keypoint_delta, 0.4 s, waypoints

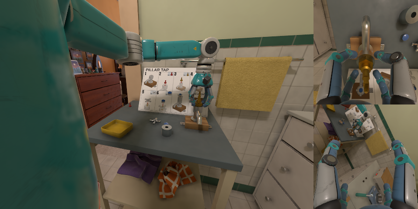R 452 -206 -201, -13 40 90, 97 -11 19, 126, tips 0 -73 123, 72 0 123, 0 72 123, -72 0 123. L 188 148 446, -1 100 -1, -85 -1 -53, 51, tips 0 32 123, 32 0 123, 0 -32 123, -32 0 123. Head 55 19. Camera 267, 0 33 94, 100 0 0

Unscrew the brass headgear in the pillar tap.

R500500500500500501500500500 L500500500514500509486499492t500490500i489500500m500511500r509500500
